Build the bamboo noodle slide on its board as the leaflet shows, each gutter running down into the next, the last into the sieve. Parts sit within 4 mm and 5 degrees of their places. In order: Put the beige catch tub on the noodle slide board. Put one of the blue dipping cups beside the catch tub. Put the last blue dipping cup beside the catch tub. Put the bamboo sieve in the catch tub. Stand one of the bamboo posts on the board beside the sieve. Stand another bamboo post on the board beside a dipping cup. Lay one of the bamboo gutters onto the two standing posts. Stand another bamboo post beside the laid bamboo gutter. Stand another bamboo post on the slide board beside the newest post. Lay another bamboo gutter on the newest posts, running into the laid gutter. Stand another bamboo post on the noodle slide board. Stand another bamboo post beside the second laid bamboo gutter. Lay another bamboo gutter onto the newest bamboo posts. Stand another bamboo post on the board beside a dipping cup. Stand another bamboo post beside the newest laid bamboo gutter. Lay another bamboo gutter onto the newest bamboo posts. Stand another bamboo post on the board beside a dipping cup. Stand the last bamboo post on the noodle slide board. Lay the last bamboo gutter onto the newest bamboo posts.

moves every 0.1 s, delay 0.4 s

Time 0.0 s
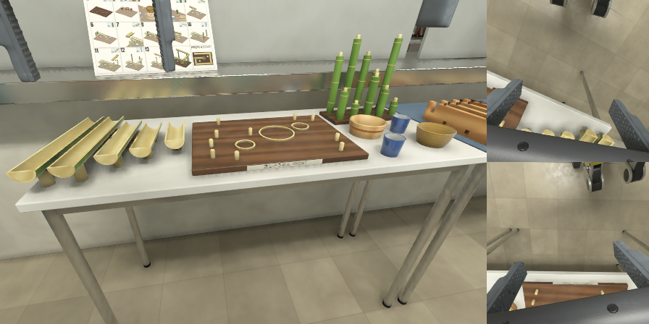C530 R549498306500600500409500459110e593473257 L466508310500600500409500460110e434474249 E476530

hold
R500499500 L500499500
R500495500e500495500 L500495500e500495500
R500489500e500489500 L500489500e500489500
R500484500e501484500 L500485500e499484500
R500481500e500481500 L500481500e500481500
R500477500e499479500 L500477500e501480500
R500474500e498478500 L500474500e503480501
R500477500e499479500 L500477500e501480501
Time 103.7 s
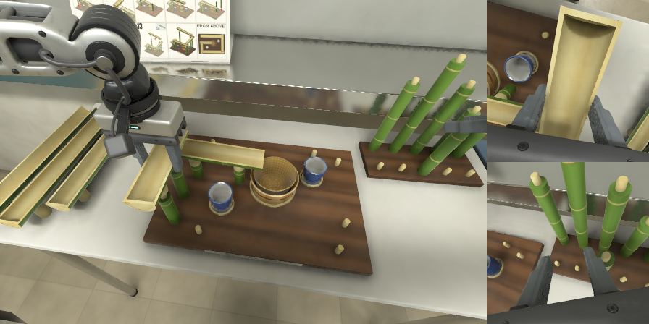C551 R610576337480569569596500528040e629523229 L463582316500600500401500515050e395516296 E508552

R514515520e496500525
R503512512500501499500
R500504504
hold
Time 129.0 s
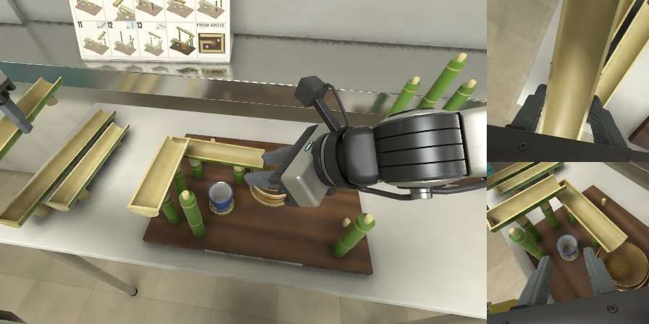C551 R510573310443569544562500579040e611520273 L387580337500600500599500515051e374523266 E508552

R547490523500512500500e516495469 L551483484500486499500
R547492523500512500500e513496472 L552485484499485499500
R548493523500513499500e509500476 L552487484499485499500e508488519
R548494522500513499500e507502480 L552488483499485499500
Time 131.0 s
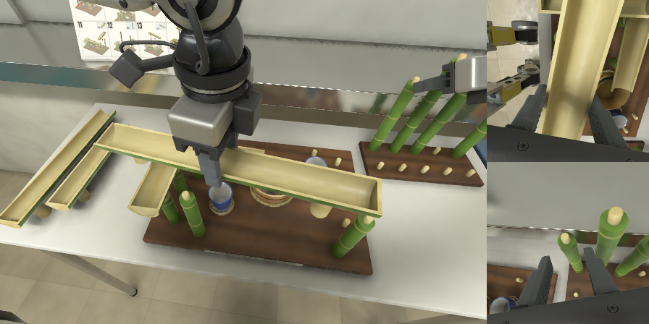C551 R592567353488570571599500517040e625518247 L497564299499600500530501595051e428492306 E508552

L517513497500495499500e533487485
hold
L500500500
hold
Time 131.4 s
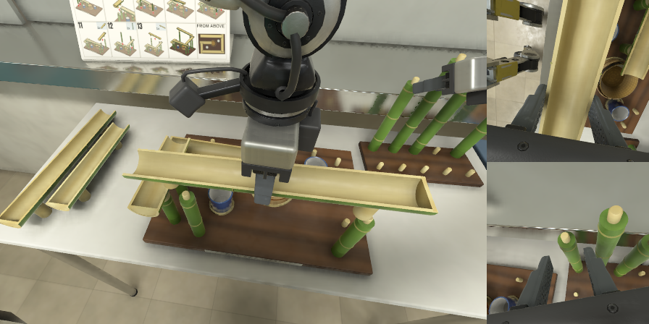C551 R592567352488570571599500517040e625518248 L510568295499600500516500599051e450472294 E508552

hold
R500505506 L501501500501501500500
R498510513 L502503499e507497495
R497515516 L501506499501500500500
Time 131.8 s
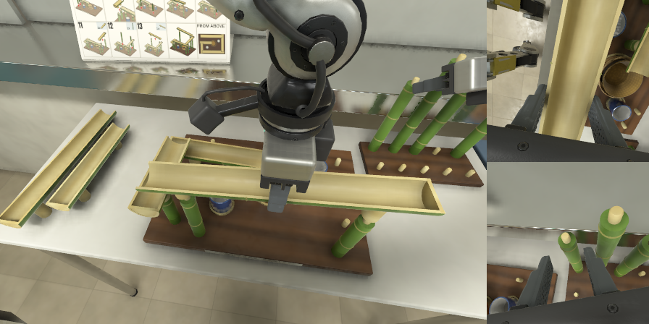C551 R592567352488570571599500517040e626518247 L511569295500600500515500599051e453471292 E508552

R498516517 L501507500
R498515516 L500508500
R497513514 L500508500
R498508508 L500507500e504500499
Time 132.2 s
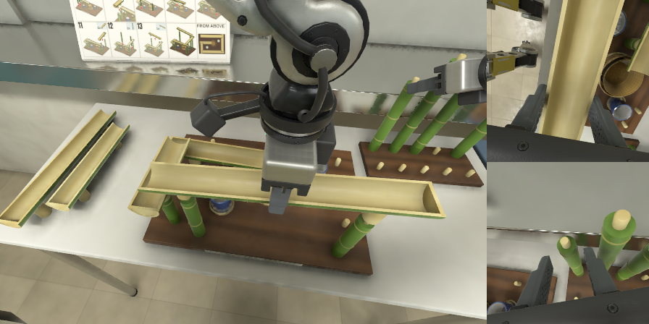C551 R591570357488570571599500517040e624519252 L512571294500600501515499599051e456470291 E508552

L499508500
hold
hold
hold
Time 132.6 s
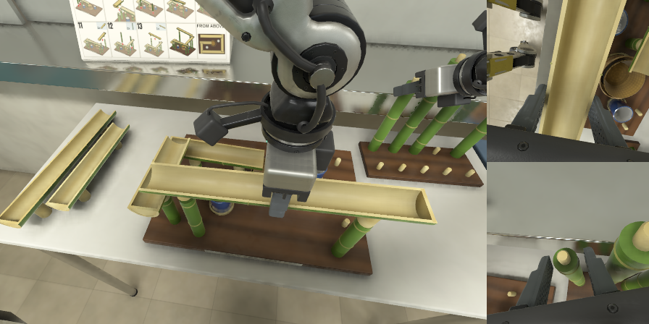C551 R590576363488570571599500517040e621520258 L512573295500600502515498599051e458471291 E508552

hold
L498503499
L498497499e500496495
R500500501 L499492500e500492492
L500488500e498492492
L500491500e498495495
